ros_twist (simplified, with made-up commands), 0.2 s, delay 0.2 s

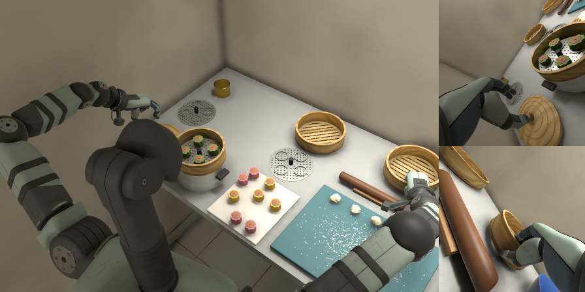R 705 -360 32, 39 7 -92, 90 17 39, 2, tips 13 31 105, 17 46 105, 4 45 105, -10 45 103. L 551 400 161, 12 -6 -99, -90 42 -13, 44, tips 12 -11 104, 20 -68 105, 5 -68 105, -8 -34 55. Base. Camera -178 -291 1022, 60 36 -72, 46 -89 -7

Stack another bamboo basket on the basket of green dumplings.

right_twist: {linear: {x: -0.038, y: 0.110, z: 0.093}, angular: {x: 0.01, y: 0.03, z: 0.29}}
right_gripper: {position: 0.000}
right_thumb: {thumb_x: 0.000, thumb_y: 0.000, thumb_z: 0.000}
right_index: {index_x: 0.000, index_y: 0.000, index_z: 0.000}
right_middle: {middle_x: 0.000, middle_y: 0.000, middle_z: 0.000}
right_ring: {ring_x: 0.000, ring_y: 0.000, ring_z: 0.000}
left_twist: {linear: {x: 0.000, y: 0.000, z: 0.000}, angular: {x: 0.00, y: 0.00, z: 0.00}}
left_gripper: {position: 0.044}
left_thumb: {thumb_x: 0.000, thumb_y: 0.000, thumb_z: 0.000}
left_index: {index_x: 0.000, index_y: 0.000, index_z: 0.000}
left_middle: {middle_x: 0.000, middle_y: 0.000, middle_z: 0.000}
left_ring: {ring_x: 0.000, ring_y: 0.000, ring_z: 0.000}
cmd_vel: {linear: {x: 0.000, y: 0.000}, angular: {z: 0.00}}
